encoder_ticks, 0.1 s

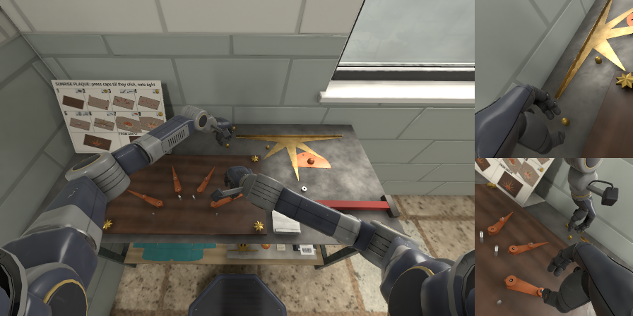R joints 38 37 -96 108 10 -69 59, 422 22 90, 2 20 -98, 96 26 7, 29, tips 15 25 124, 23 69 125, 7 69 126, -10 40 66, -22 39 59. L joints 16 64 -78 48 67 -42 -5, 669 54 64, 2 -3 -100, -82 57 -3, 24, tips 15 -27 124, 24 -67 125, 6 -66 125, -10 -40 66, -21 -39 60. Torso joints 626. Base. Head 0 53. Camera 109 0 680, 60 0 -80, 0 -100 0
2477,2468,960,3281,2159,1265,2717,29,15,25,124,23,69,125,7,69,126,-10,40,66,-22,39,59,2234,2771,1157,2592,2805,1576,1986,24,15,-27,124,24,-67,125,6,-66,125,-10,-40,66,-21,-39,60,626,0,0,2048,2048,2648

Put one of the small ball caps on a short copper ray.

2477,2468,959,3281,2158,1266,2717,29,15,25,124,23,68,125,7,69,126,-10,40,66,-21,39,59,2204,2773,1152,2562,2747,1596,2088,24,15,-27,124,24,-67,125,6,-66,125,-11,-40,66,-21,-39,60,626,0,0,2048,2048,2648
